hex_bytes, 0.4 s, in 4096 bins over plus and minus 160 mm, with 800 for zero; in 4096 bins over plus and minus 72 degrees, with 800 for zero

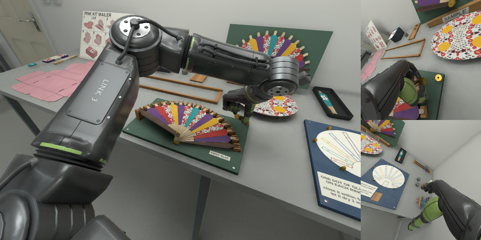R 556 90 34, 0 100 0, 58 0 82, 96, tips 15 -12 123, 21 106 124, 4 106 125, -13 107 122, -28 104 102. L 186 341 421, -1 100 0, 29 1 -96, 10, tips 18 -29 107, 18 -63 108, 6 -44 64, -10 -42 57, -22 -41 52. Base. Head 35 40. Camera 1251, 0 64 77, 100 0 0

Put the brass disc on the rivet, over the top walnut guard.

8077F67FA80080080000080080080080080080080080080080080080080080080040F81D7347F2804A68FFF800800800800800800800800800800800800800800800800800800800800
